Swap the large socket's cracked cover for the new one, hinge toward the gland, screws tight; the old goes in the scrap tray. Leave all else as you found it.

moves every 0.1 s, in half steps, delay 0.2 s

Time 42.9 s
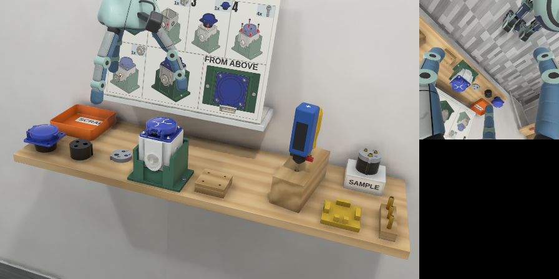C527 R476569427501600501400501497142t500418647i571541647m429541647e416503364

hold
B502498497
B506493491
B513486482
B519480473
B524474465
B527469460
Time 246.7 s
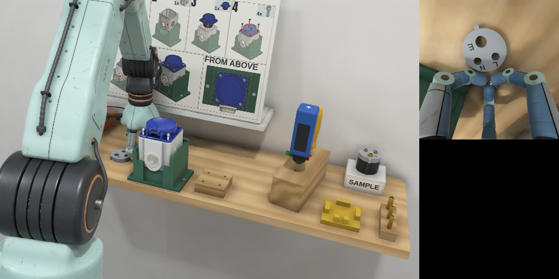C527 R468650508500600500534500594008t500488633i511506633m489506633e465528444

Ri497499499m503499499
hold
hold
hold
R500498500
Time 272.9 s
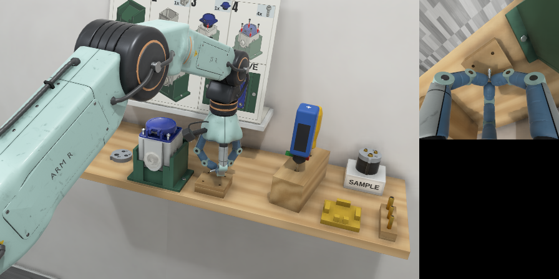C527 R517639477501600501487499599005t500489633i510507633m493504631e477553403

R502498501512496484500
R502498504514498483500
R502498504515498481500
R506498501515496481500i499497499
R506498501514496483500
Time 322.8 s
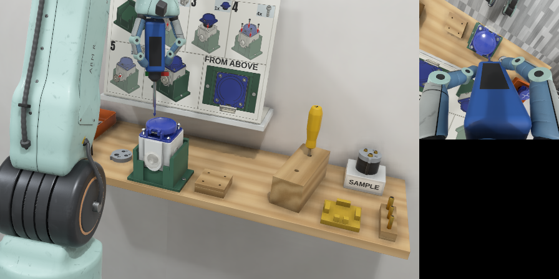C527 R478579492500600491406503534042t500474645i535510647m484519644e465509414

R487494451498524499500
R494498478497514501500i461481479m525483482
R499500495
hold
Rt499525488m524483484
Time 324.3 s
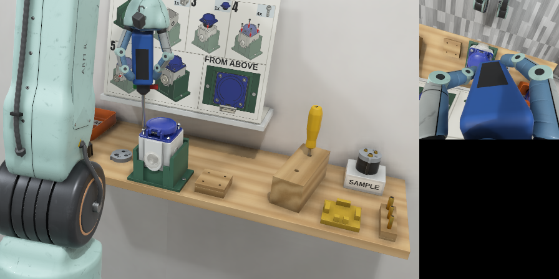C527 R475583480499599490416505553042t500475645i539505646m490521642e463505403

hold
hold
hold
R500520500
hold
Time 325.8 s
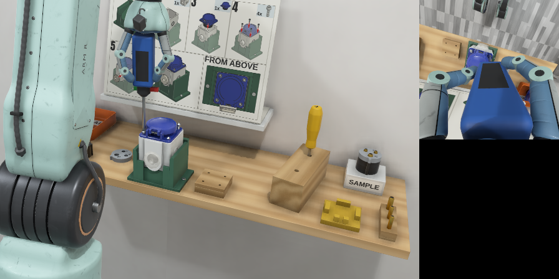C527 R475585480499599489415504553041t500475645i536509646m486519643e463505403

hold
R500518500
hold
R500518500
hold
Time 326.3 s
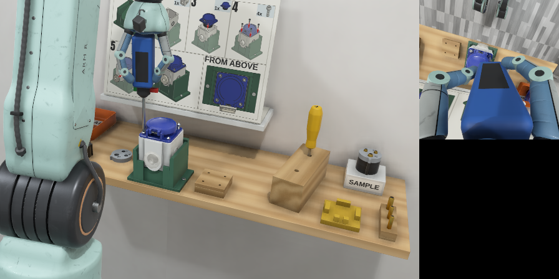C527 R475585480499599489415504553041t500475645i536509646m486519643e463505403

hold
R502516501
Rt500523489i452492479m515475487
R498516499i453490480m516476487
hold
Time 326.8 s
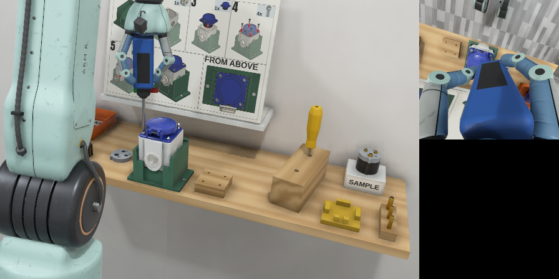C527 R475586481499599489415505552042t500475644i539505646m490521642e463505403

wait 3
R499506502500498500500
R499498502500494500500
R499498502500492500500
R499498502500490500500
R499498502500488500500
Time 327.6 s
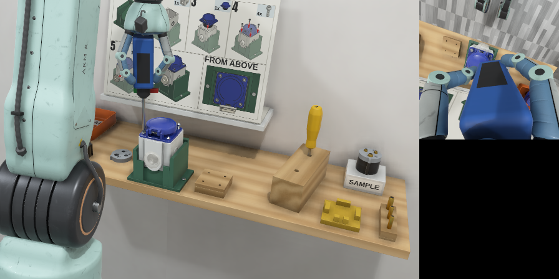C527 R475585481500599489413505549042t500475644i539506646m489520642e463505403

R499496502500486500500i455487479m519478485
R500494500500486500500
R500492500500486500500i458485479m522480483
R500490500500488500500
R500486500500490500500i459483480m524481483
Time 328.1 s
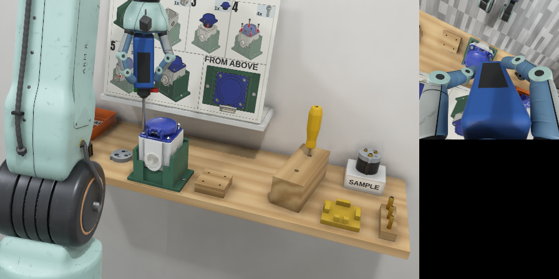C527 R475585481501599489407505538041t500474645i536509647m485518644e463505403

R502478501
R507472504500500500500i460482480m525482483
R529476514500512500500
R555486525500522500500
R571492533500526500500m525483483
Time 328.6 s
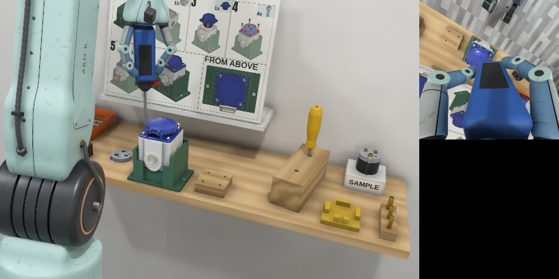C527 R475580481501599489405505531042t500474645i536508647m486518644e463505403

R571496533500526500500i460482480
R558496528501522498500
R538498517499514497500
R518498508
R505498503501502498500
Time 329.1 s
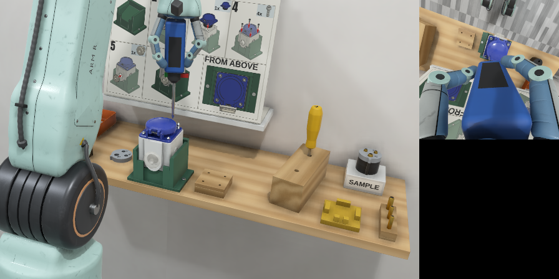C527 R491578489498599489414504551042t500474645i538507647m487519643e467509413

Rt499524489m523483484
Rt499524489i459483480
hold
hold
R497510501499500502500t499523489i458482479m522483484
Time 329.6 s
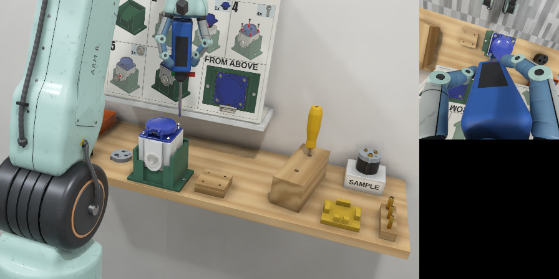C527 R494578490499599489416505553042t500475645i538506647m488520643e468509414

R497522501
R500526500
R498524499
R499520497
R498522499
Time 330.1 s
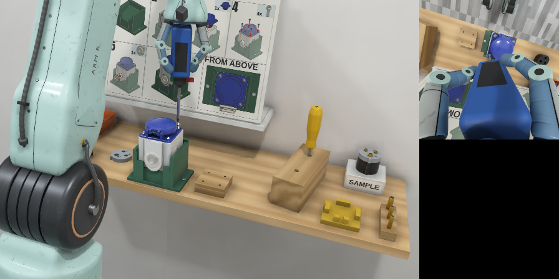C527 R494582490499599489416505553042t500475645i539505647m490521642e468510415

R499524502t499523489i456486479m518483487
Ri452492479m513476488
R497524501
hold
hold
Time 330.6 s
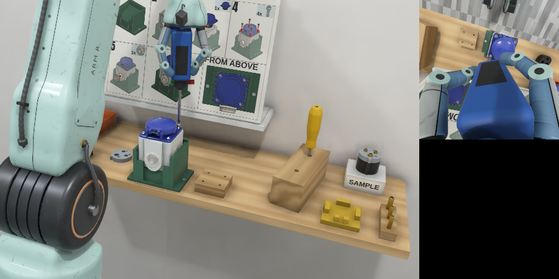C527 R494583490500599489416505553042t500475645i540503646m492520641e468510415

hold
R501524503
hold
R499524502
R499524502
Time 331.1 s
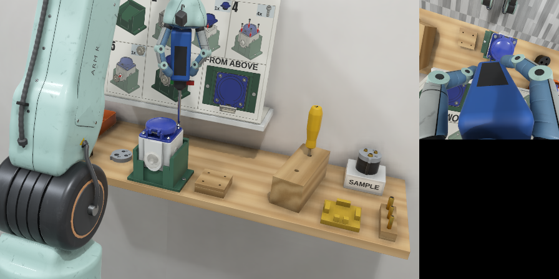C527 R493584490499599489416505553041t500474645i538506646m488518642e468510415

hold
hold
R499524502
hold
hold
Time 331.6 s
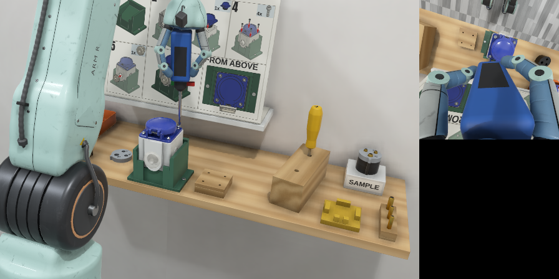C527 R493584490499599489416505553041t500474645i537507646m486518642e468510415

R502522501
hold
R499522502
R502522501
R502522501
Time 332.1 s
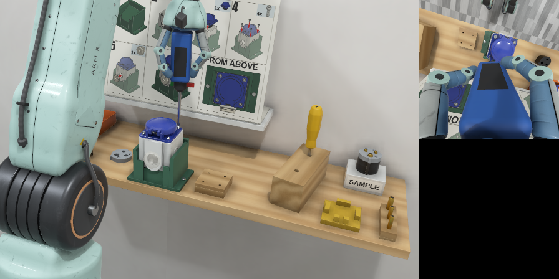C527 R493584490499599489416505553041t500474645i536508646m486518642e468510415

hold
R499522502
hold
R502522501
hold
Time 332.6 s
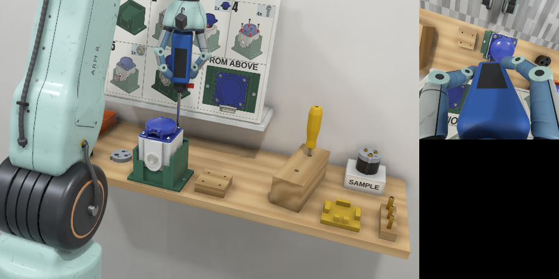C527 R493585490498599489416505553041t500474645i536508646m485517642e468510415

R500518500
R500518500500502500500
hold
R497516498
hold
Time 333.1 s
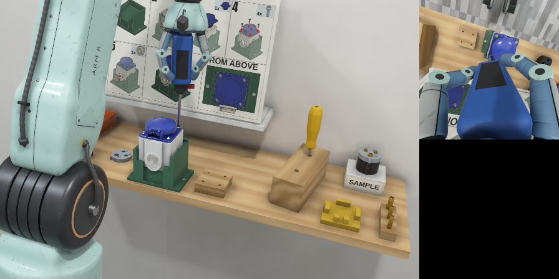C527 R494586490499599489415505552042t500475644i540504645m490520641e468510416

hold
R497506501501500503500
R497498501501496503500
R499498502499496502500
R499498502500494500500
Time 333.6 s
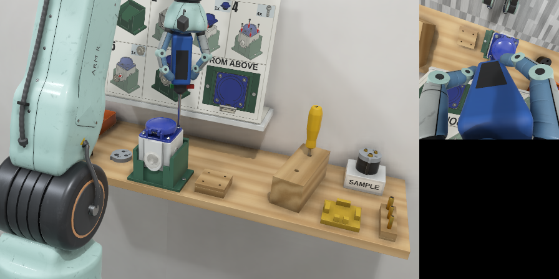C527 R494586490499599489414504550042t500474644i539504646m490519642e468510415

R499498502500492500500t500524489m517478486
R499496502502490501500
R499494502501490503500
R499492502500490500500i456487480m520479485
R500490500500490500500m522480484
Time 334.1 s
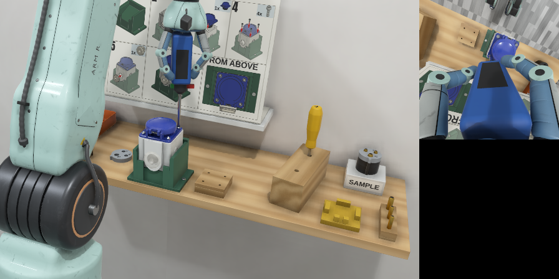C527 R493585490500599490409504542042t500474645i538507646m487518643e468510415

R498484499500492500500i458484480m524481483
R500474500500494500500
R503468499500500500500i460483480m525482483
R522468494500508500500
R546474487500514500500i460482479m525483482
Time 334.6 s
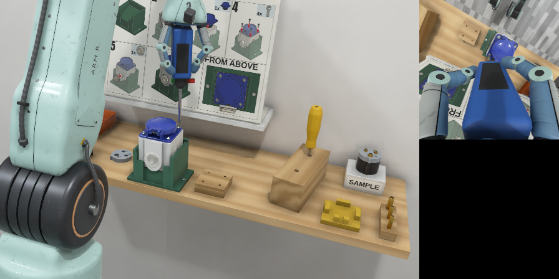C527 R493581490500599489407504535041t500474645i536508647m485518644e468510415

R574490480500522500500
R593506475498528499500
R604512472498530499500i459482480m525484483
R605514470498532499500
R604514472500532500500
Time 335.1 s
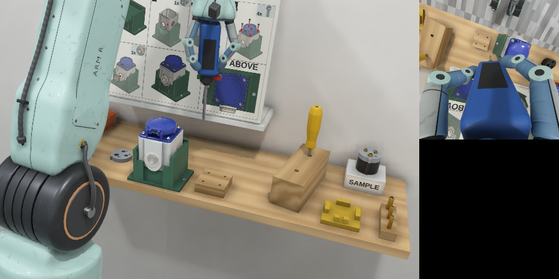C527 R511578486498599489415504552042t500474645i537507646m487519643e471510415

R602514471501530498500
R604514472499532497500
R601512472498532499500t499523489i457484479m521482485
R601512472498530499500
R599516471499530497500
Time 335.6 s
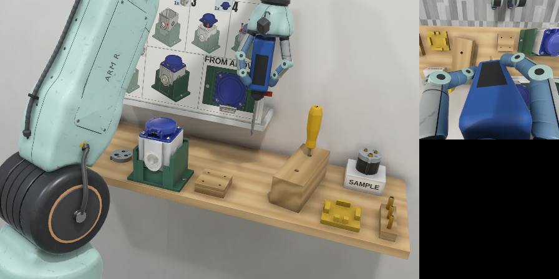C527 R539582478495599490434504575042t500475645i539505647m490520642e483515419

R588530474501526498500
R571542481501522498500
R540544491
R512538495498504499500
R498520499
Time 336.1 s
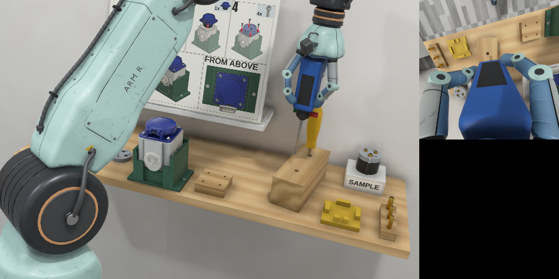C527 R562590472493599492454504588042t500475645i539505646m490520642e498523422

hold
hold
hold
R500508500
R498518499498500499500
R498524499
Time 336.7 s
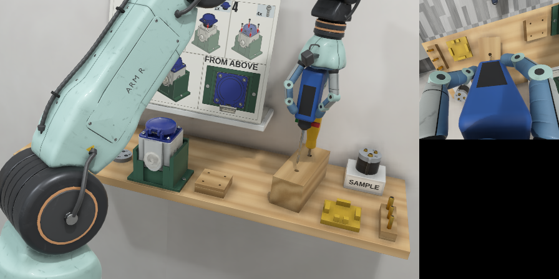C527 R562594472493599491454505589042t500475645i540505646m490520642e499525423

R500524500
R500530500
R500536500t499523489m521483484
R500546500
R499552502
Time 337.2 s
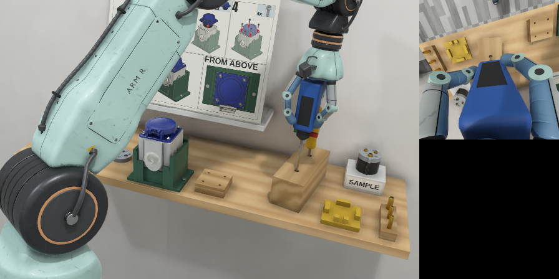C527 R562601472493599490454506589042t500475645i540505646m490520642e500525424

R497548501
R498536499
R498518499
hold
hold
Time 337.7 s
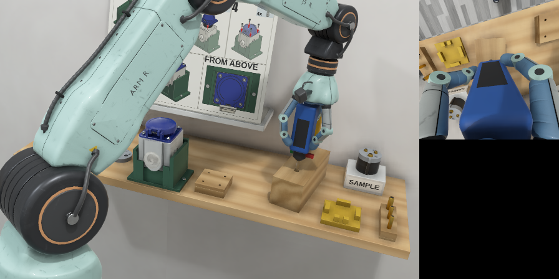C527 R562614472494599490454506589042t500475645i540505646m490520642e501528426

hold
R500496500500500500500
R500498500t500512496i476490493m511491494
R499500497t500499500i499500500m501500500
R499500495t500498500i502501500m498501500
R497500494t500496499i503502499m496502500
R497492494t500489500i505507499m485505501
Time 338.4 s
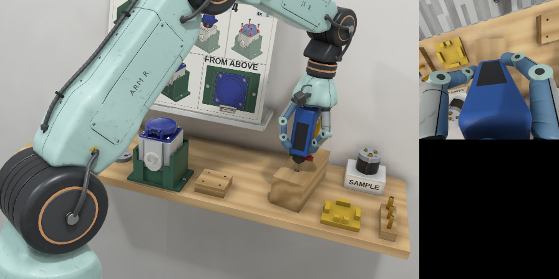C527 R562615471494599490454506589045t500474646i541505647m489521643e501527426

R499478497t500486501i501512500m481506503
R500456500t500490501i496509500m480500503
R500428500t500496501i492506501m488496503
R501408498i492504500
R501404498
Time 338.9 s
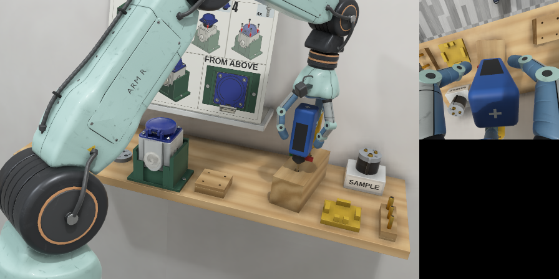C527 R562607471494599490454506589067t500460646i542516647m469524645e500526424

R496410484t500495500i501504500m496501500
R485428454m496501500
R476446429t500490500i508506500m491504500
R472462412
R471472410t500490500i509506500m490505500
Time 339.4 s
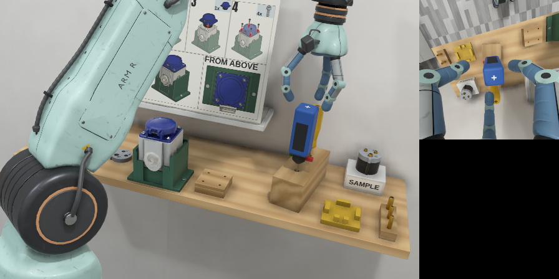C527 R560585464494599491454506589071t500456646i538521647m463522647e495520419

R473474411t500493500i507504500m493504500
R476478424t500493500i507504500m493504500
R483486449
R491494472
R497498489
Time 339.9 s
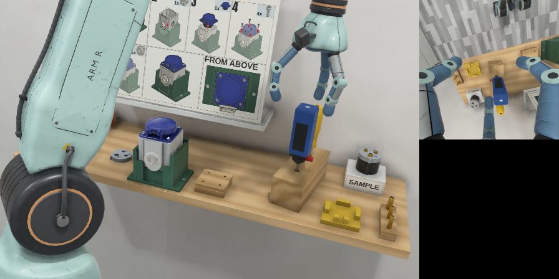C527 R553578442494599491454505589096t500444647i549528647m452528647e482509406

hold
hold
hold
hold
hold
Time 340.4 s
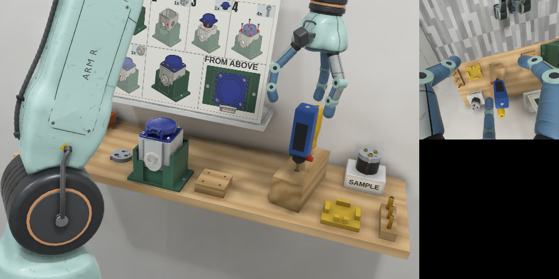C527 R552577439494599490454506589099t500442647i550529647m450529647e480508404

hold
hold
hold
hold
hold
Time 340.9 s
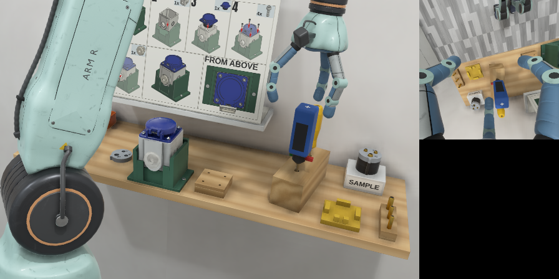C527 R552577439494599490454506589099t500442647i550529647m450529647e480508404

done
